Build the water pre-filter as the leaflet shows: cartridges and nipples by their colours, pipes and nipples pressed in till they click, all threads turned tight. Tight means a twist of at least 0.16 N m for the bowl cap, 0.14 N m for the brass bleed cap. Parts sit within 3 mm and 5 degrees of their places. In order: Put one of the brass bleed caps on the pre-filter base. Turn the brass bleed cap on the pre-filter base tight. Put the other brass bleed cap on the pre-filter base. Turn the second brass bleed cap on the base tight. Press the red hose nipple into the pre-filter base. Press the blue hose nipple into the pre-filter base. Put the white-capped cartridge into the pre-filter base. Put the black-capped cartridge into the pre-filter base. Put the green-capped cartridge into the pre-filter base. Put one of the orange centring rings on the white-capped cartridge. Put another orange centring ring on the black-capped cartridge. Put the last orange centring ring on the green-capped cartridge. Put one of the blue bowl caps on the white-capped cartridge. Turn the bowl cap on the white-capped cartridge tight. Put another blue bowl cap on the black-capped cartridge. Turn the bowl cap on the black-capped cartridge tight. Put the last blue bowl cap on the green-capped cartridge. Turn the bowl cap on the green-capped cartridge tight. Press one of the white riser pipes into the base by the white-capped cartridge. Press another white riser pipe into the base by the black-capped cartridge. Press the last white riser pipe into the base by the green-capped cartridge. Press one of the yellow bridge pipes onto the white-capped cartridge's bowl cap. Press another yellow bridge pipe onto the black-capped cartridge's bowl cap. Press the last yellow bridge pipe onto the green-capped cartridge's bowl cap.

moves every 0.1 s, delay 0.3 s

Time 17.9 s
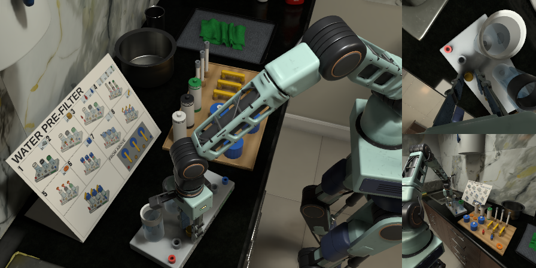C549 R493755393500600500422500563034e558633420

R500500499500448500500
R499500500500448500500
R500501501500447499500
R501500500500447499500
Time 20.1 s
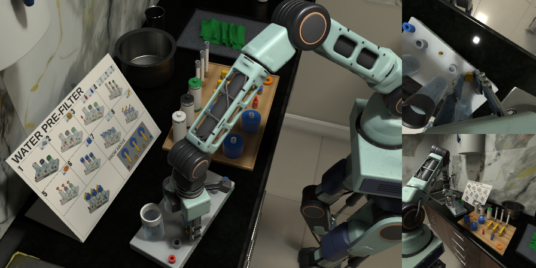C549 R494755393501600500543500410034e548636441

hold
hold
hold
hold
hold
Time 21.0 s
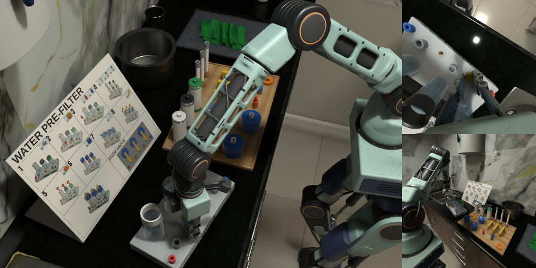C549 R493755393501600500543500410023e548636441

R500500499500549500500
R500500499500552500500
R500499500500552500500e509495483
R500499500500553500500
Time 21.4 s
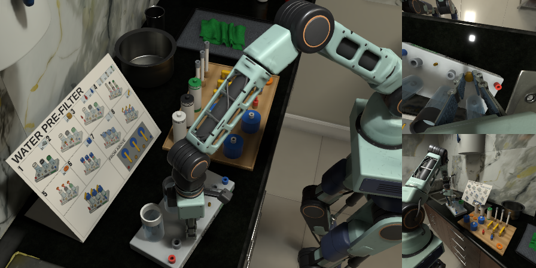C549 R493755393501600500489500401023e550635436

R500499500500553500500
R500499500500552500500
R500499500500552500500
R500499500500553500500
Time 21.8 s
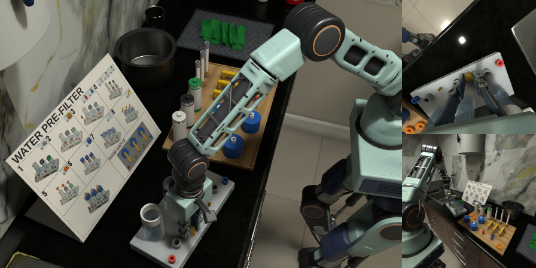C549 R493756393501600500421501439023e553633429

R500499500500553500500
R500499500501552500500
R500499500501552500500
R501499500500553500500e509500481
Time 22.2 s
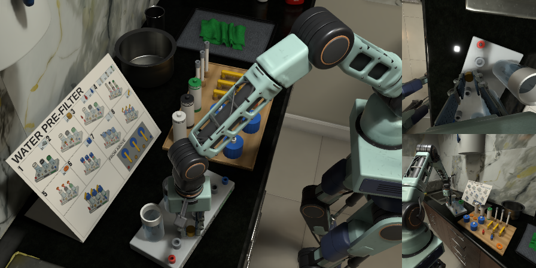C549 R493756393501600499401501515023e556633423

R501499500500552500500
R501499500501552500500
R501499500501552500500
R501499500500552500500
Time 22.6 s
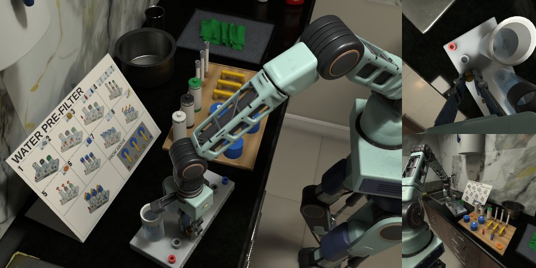C549 R493756393501600499442501581023e560633416

R501499500501552500500
R501499500501552500500
R501499500500552500500
R501499500500553500500
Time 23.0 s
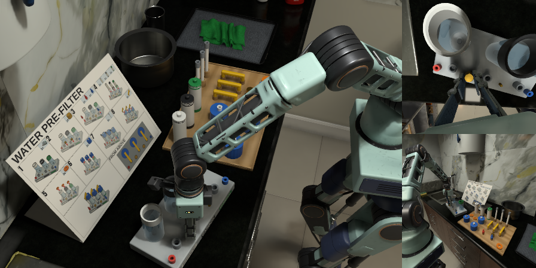C549 R493756393501600499518500598023e562635409

R501499499501553500500
R501498499500553500500e508508482
R501498499500553500500
R501498499500552500500
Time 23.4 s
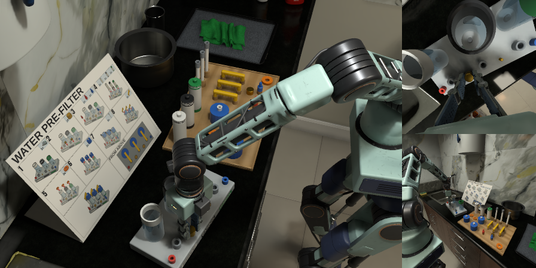C549 R493756393501600500583500555023e565637403

R501498499500552500500
R501498499500552500500
R501498499500552500500
R501498499500550500500
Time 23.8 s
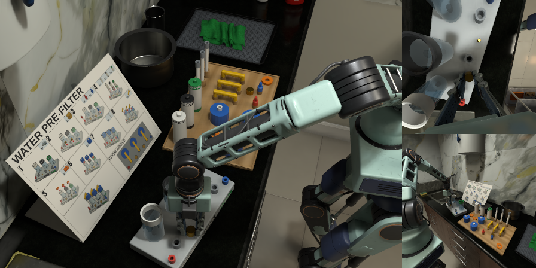C549 R493756393501600500598499478023e568641396

R501498499500545500500e506511486
R501498499500533500500
R501498499500516500500
hold
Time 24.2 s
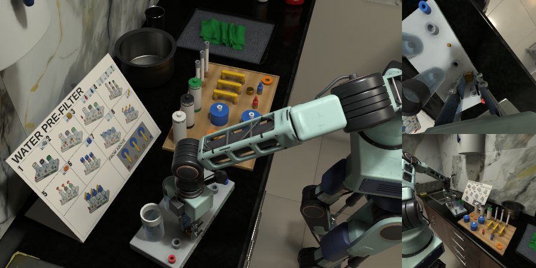C549 R493756393501600499556499417023e571645391

hold
R501498499500499500511
hold
hold
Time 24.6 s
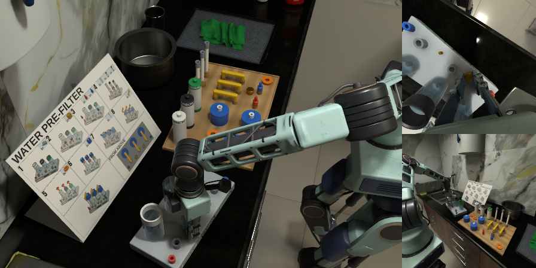C549 R493756393501600500543499410023e571646389

hold
R500501501500497499500
R500500501500482500500
R500500500500465500500
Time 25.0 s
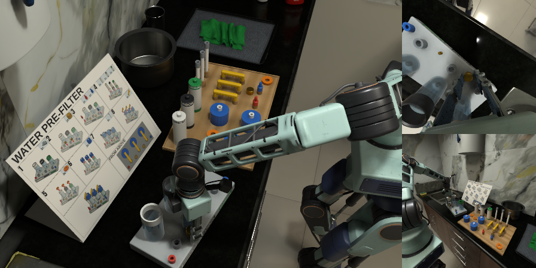C549 R494755393501600500544499410034e572646389

R500500500500455500500
R499500501500450500500
R500500501500448500500
R500500500500448500500
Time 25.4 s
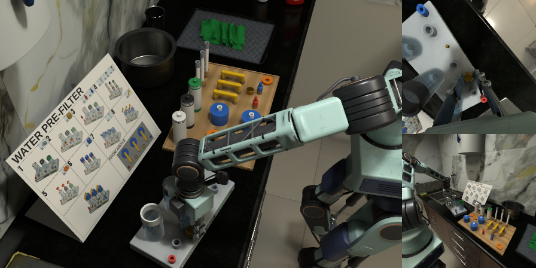C549 R493756393501600500579499439034e570643393

R500500500500447500500e494493512
R499500500500447500500
R500500500500448499500
R500500500500448499500
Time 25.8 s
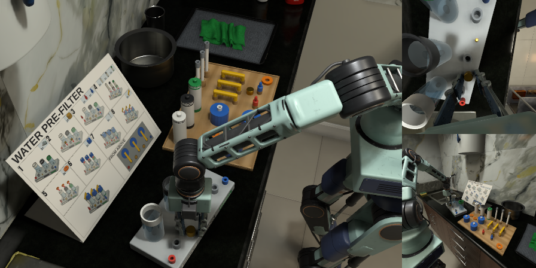C549 R493756393500600500599500515034e567639399

R500500500500447500500
R500500500500447500500
R500500501499448500500
R500500501499448499500e494496514
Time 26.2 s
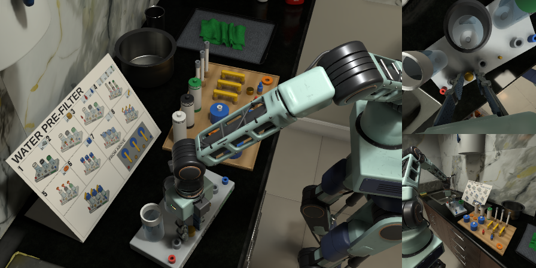C549 R494756393501600500558499582034e564636405

R500500500500447500500
R500500499500448500500
R500500500500448500500
R499500500500447500500
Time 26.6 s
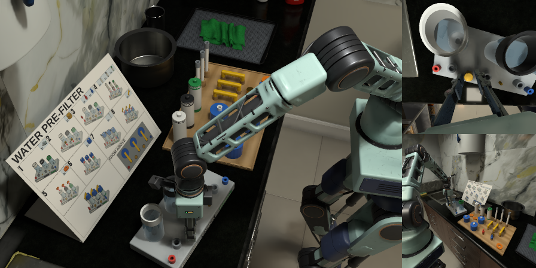C549 R493756393501600500482501598034e561634412

R500500500500448500500
R500500500500448500500
R500500500500448500500
R500500500500447500500
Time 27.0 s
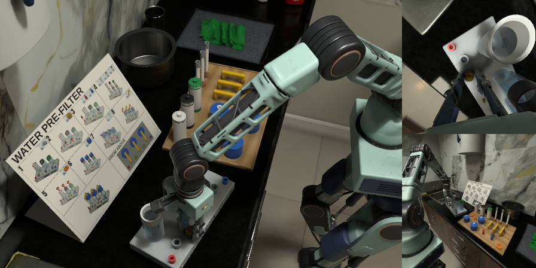C549 R493756393501600500416501555034e558633419

R500500500500447499500
R500501500500448499500e494502513
R500501500500448500500
R501500500500447500500
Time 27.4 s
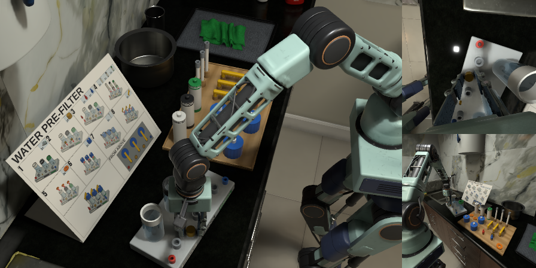C549 R493755393501600500403501477034e555633426

R501500501500447500500
R500501500499448500500
R500500500499448500500
R500500500500449500500
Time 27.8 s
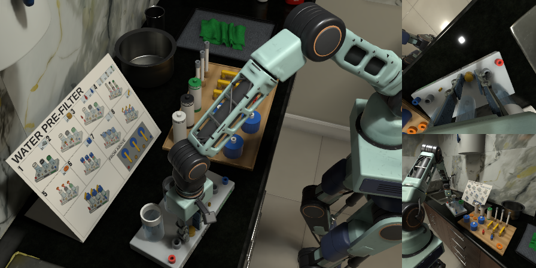C549 R494756393501600500449501414034e552634432

R500500500500452500500
R500500500500459500500
R500500501500476500500e498502504
R500500500500492500500
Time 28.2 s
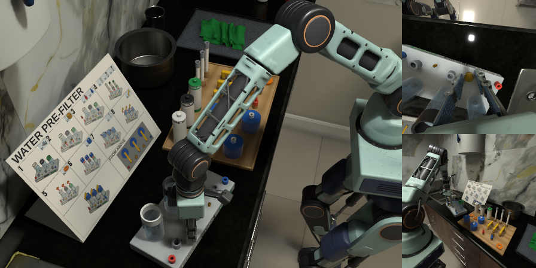C549 R494756393501600500523500403034e549636439

hold
hold
R500500500500501500466
hold
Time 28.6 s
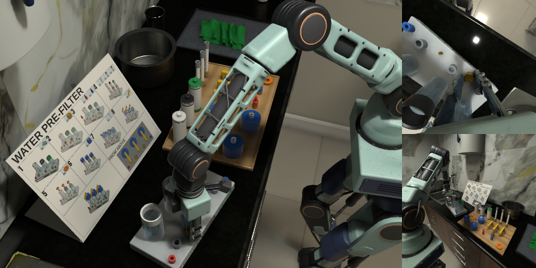C549 R494755393501600500544500410034e548636441

hold
hold
hold
hold
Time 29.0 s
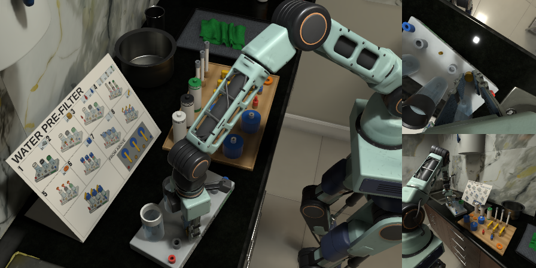C549 R493756393501600500543500410023e548636440

R500500500500503500500
R500500500500518500500
R500500499500535500500
R500500499500546500500
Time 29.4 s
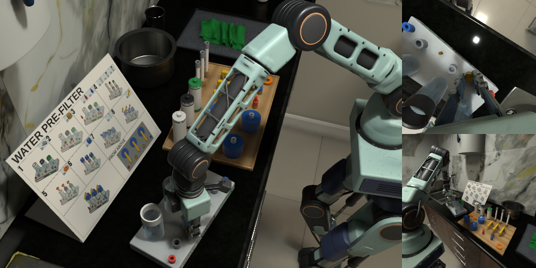C549 R493756393501600500542500409023e548636440

R500500499500551500500
R500500499500553500500
R500500500500553500500
R500500500500553500500
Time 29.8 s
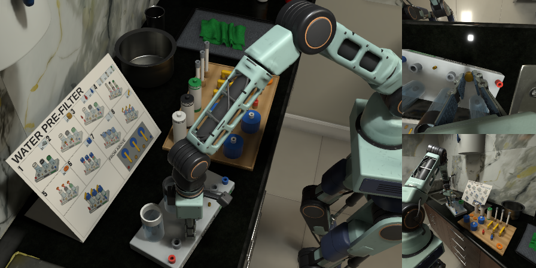C549 R493756393501600500478500402023e551635435

R500500500500553500500e508497482
R500500500500553500500
R500500500500553500500
R500500500500553500500
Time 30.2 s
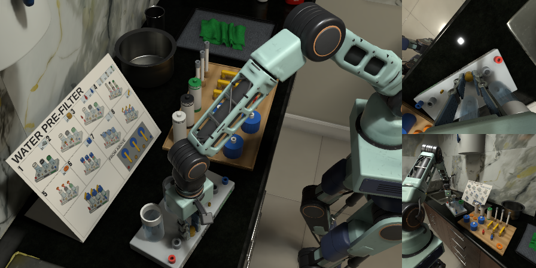C549 R493756393501600500414501448023e554633428

R500500500500554500500
R500500500500554500500
R501500500500553500500
R501499500500553500500
